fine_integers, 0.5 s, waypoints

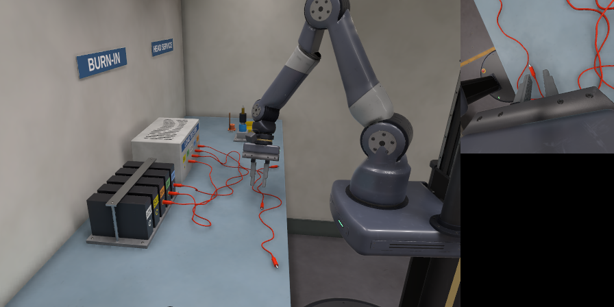R 385 -105 78, 8 36 -93, 98 -21 1, 25. Camera 446 864 557, 3 -93 -37, -100 -3 1
38474,-10538,7758,-22342,-18124,-4339,2502

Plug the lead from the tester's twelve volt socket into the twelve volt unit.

37318,-9116,6190,-21736,-18729,-4218,2502
